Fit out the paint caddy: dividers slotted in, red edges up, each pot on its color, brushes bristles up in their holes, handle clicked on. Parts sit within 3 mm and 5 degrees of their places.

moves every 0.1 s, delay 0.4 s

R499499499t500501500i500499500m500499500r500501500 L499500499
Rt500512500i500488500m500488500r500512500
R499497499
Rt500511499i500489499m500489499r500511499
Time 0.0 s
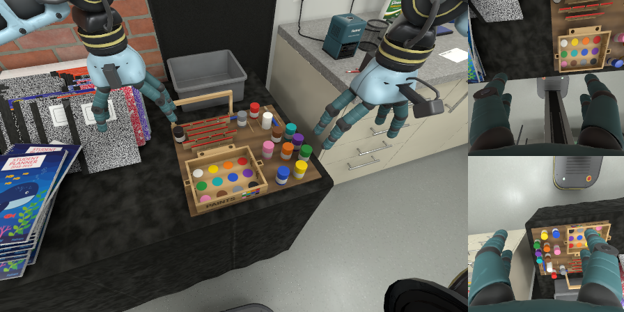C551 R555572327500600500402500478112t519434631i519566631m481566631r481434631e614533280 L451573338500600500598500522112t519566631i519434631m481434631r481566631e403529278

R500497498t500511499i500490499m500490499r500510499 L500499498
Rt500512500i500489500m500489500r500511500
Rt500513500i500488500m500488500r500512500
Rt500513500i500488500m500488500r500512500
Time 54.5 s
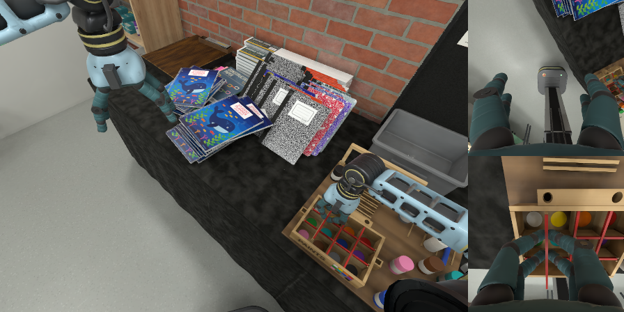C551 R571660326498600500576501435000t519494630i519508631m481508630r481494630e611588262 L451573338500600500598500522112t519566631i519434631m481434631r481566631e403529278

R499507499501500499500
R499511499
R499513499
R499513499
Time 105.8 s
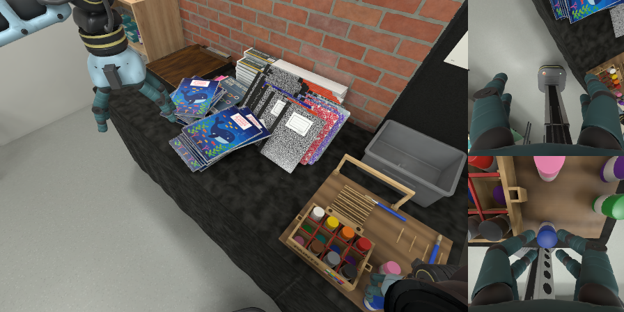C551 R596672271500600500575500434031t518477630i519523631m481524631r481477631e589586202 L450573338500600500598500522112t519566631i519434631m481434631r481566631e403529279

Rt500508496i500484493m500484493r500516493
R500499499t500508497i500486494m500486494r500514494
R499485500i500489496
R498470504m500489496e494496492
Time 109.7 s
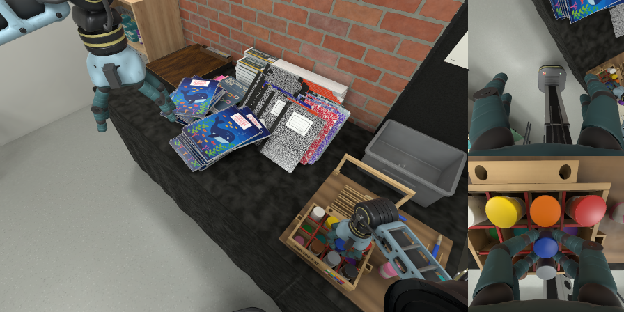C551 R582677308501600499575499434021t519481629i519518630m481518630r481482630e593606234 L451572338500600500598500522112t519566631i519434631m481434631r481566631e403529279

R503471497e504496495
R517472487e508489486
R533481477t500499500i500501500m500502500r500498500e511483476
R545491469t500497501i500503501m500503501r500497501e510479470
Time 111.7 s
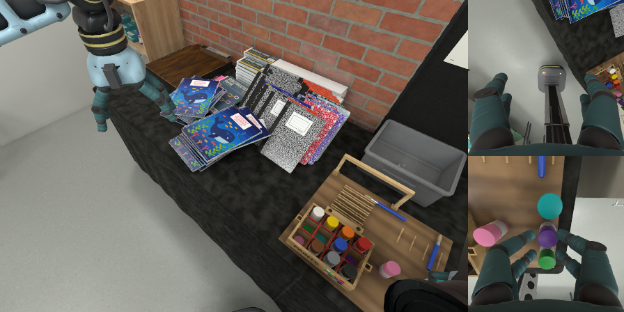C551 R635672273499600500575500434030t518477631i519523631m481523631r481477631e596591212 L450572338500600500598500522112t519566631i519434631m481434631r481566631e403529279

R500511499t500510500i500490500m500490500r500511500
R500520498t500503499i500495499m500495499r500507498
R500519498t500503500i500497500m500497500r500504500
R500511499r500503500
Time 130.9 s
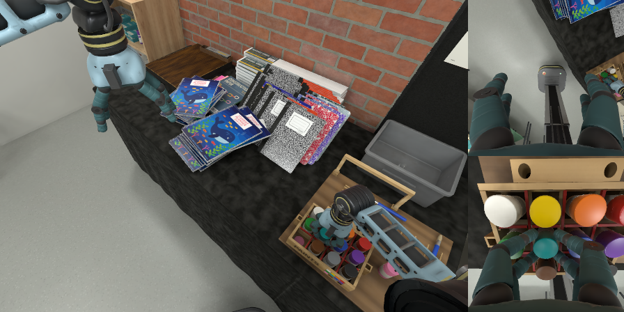C551 R572677316500600499575499434027t519479630i519521630m481521630r481479630e596606246 L451573338500600500598500522112t519566631i519434631m481434631r481566631e403529278

R515473490m500499500r500501500
R532480481
R544489473
R549495471500500500500e514478467
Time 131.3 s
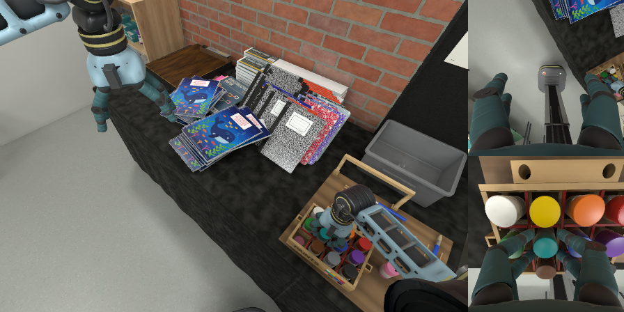C551 R572675316500600499575499434031t519476631i519524631m481524631r481476631e597605245 L451573338500600500598500522112t519566631i519434631m481434631r481566631e403529278

R550498470e509480467
R551499470
R550500470500500500500
R550502470
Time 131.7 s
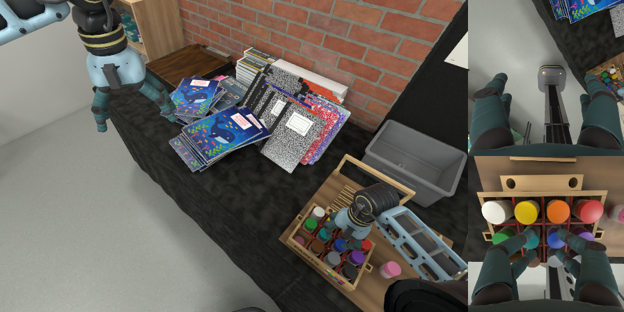C551 R583668310500600499575500434031t519476631i519523631m481523631r481477631e603598235 L451572338500600500598500522112t519566631i519434631m481434631r481566631e403529278

R547508472
R542514475
R527512483
R512506491
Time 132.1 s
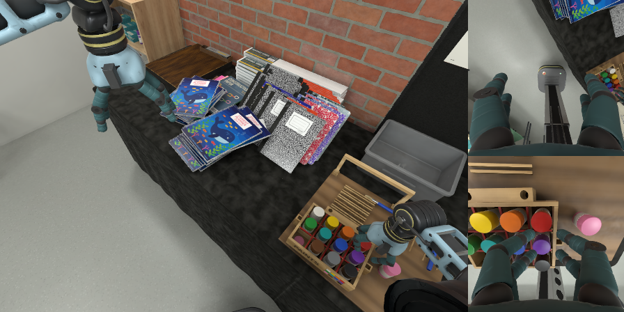C551 R601668299499600500575501434031t519476631i519523631m481523631r481477631e605591225 L450572338500600500598500522112t519566631i519434631m481434631r481566631e403529279

R503501497
hold
hold
R500510498501500499500t500506500i500493500m500494500r500506500
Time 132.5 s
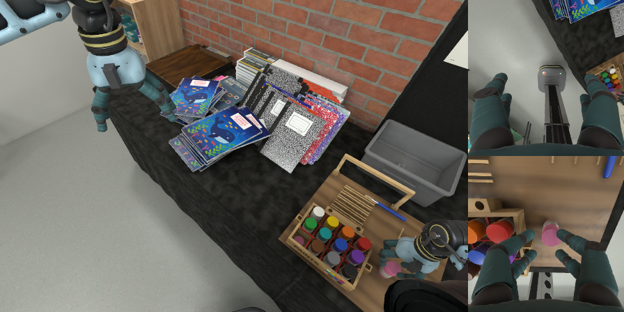C551 R615672292499600500575501434031t519476631i519523631m481523631r481477631e605588222 L450572338500600500598500522112t519566631i519434631m481434631r481566631e403529279

R500520498t500503499i500497499m500497499r500502499
R500519498t500507498i500489497m500489497r500510497
R500511499t500505500i500495500m500495500r500505500
Rt500503501r500503501
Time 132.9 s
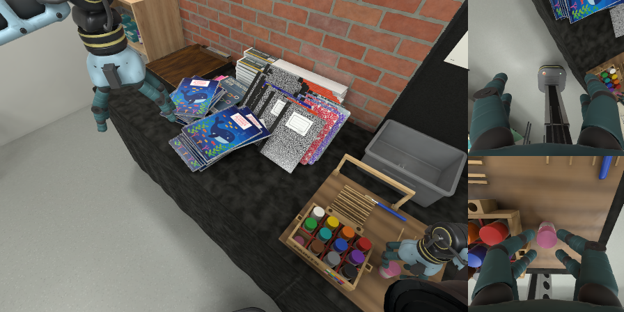C551 R615672292500600500575500434031t519476631i519523631m481523631r481477631e605588222 L450572338500600500598500522112t519566631i519434631m481434631r481566631e403529279

R499499499t500501499i500497499m500497499r500503499
R499487499t500507497i500487495m500487495r500512495
R497473500t500512494i500479489m500479489r500520490e501493492
R487460504t500512495i500479490m500479490r500520491
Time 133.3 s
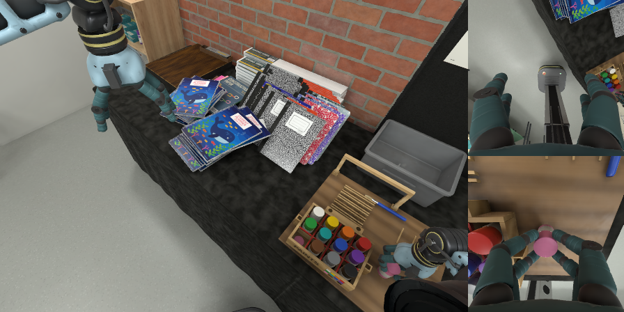C551 R615678292500600500575500434017t519483631i519516631m481516630r481483630e604590223 L450572338500600500598500522112t519566631i519434631m481434631r481566631e403529279

R475454507i500481491m500481491r500520491e496499493
R463458512m500482492e492509499
R454466516e493513507
R448476520e498514516
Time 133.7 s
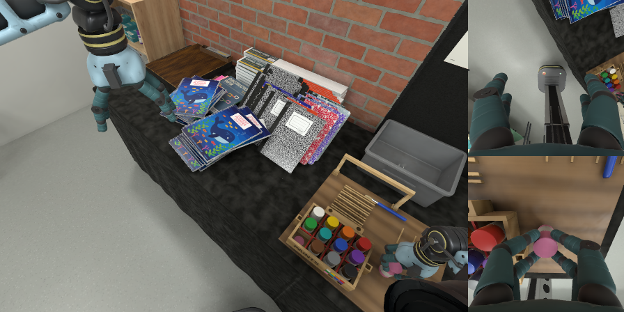C551 R615672292500600500575500434013t519485629i519513629m481513629r481485630e605588220 L450572338500600500598500522112t519566631i519434631m481434631r481566631e403529279

R445482521t499510496e505510524
R443488521e506511530
R442492520
R442495520
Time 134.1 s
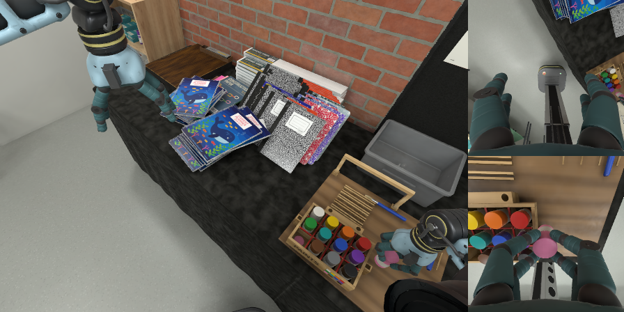C551 R602659297501600500575500434012t519485629i519513629m481513629r481485630e603591222 L450573338500600500598500522112t519566631i519434631m481434631r481566631e403529279

R442498521
R442502521e491520544
R444508520e493514547
R451520517e488514540
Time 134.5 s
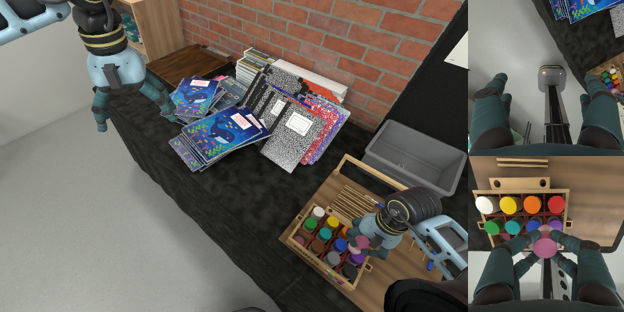C551 R582655304501600500575499434012t519485629i519513629m481513629r481485630e604596233 L450573338500600500598500522112t519566631i519434631m481434631r481566631e403529279

R461529514
R475525508
R488513503
hold
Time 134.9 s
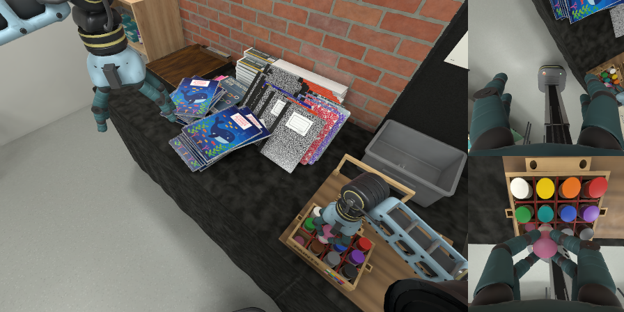C551 R562657312501600500575499434012t519485629i519513629m481513629r481485630e601602248 L451573338500600500598500522112t519566631i519434631m481434631r481566631e403529278

hold
hold
hold
hold
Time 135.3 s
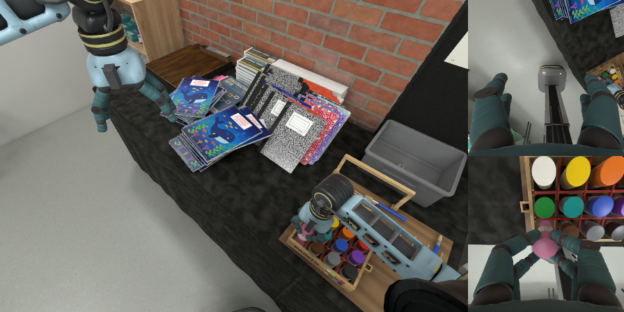C551 R554665315501600500575500434012t519485629i519513629m481513629r481485630e597605252 L451573338500600500598500522112t519566631i519434631m481434631r481566631e403529278

hold
hold
hold
R500514499
R500527498501500500500
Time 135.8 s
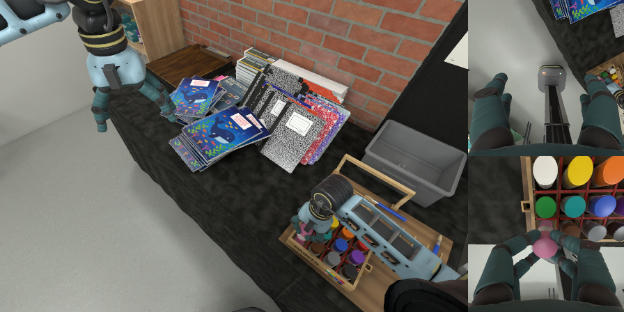C551 R554665315500600500575500434012t519485629i519513629m481513629r481485630e597605252 L451573338500600500598500522112t519566631i519434631m481434631r481566631e403529278

R500531498
R500525498i501482492r501521490
R500516499
R500510499
R500505499
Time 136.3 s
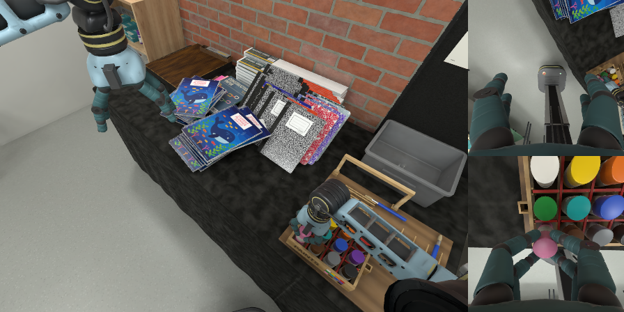C551 R554672315500600501575500434012t519485629i519513629m481513629r481485630e596606251 L451573338500600500598500522112t519566631i519434631m481434631r481566631e403529278

hold
hold
Rt499507497i501486494m501487494r501516493
Rt500503499i500495498m500495498r500505498
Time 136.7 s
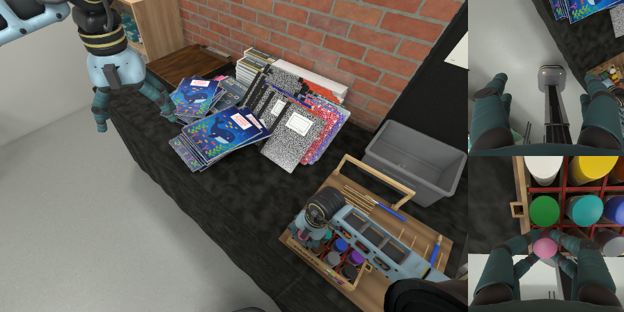C551 R554677315500600501575501434012t519485629i519513629m481513629r481485629e595607251 L451573338500600500598500522112t519566631i519434631m481434631r481566631e403529278

Rt500499500i500501500m500501500r500499500
Rt500497500i500503500m500503500r500497500
Rt500496500i500504500m500504500r500496500
Ri500503500r500497500
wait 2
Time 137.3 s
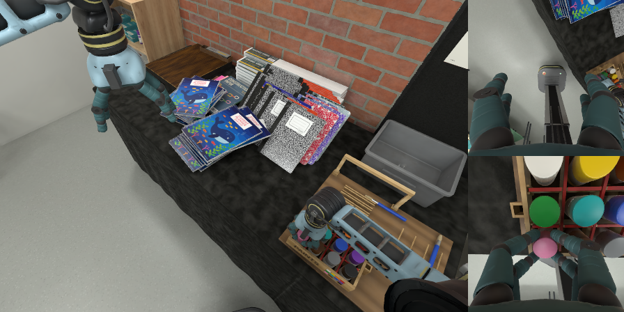C551 R554677315500600501575501434015t519484629i519515630m481515630r481483630e595607251 L451573338500600500598500522112t519566631i519434631m481434631r481566631e403529278

R500498499i500502500m500502500
R500492499t499498501i500504501m500503501r500498501
R500485499t499497501i500504501m500504501r500497501
R499479499t499497501e502499500
R499477499t500498501i500502501m500503501
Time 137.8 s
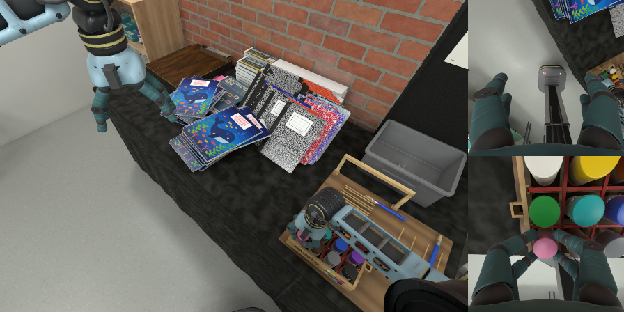C551 R554677315500600501575501434022t519480629i519518630m481518630r481480630e595607251 L451573338500600500598500522112t519566631i519434631m481434631r481566631e403529278

R499483499
R500491499i500501500
Ri500501500
hold
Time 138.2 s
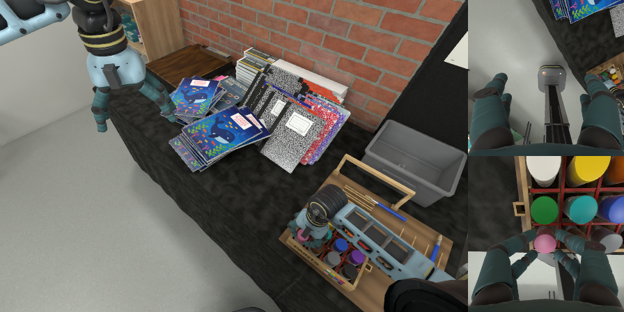C551 R554672315500600501575501434028t518477630i519522631m481522630r481478631e596606251 L451573338500600500598500522112t519566631i519434631m481434631r481566631e403529278

hold
Rt500498501i500503501m500502501r500497501
Rt500487503i500513503m500513503r500487503
Rt500473503i500527503m500528503r500472503
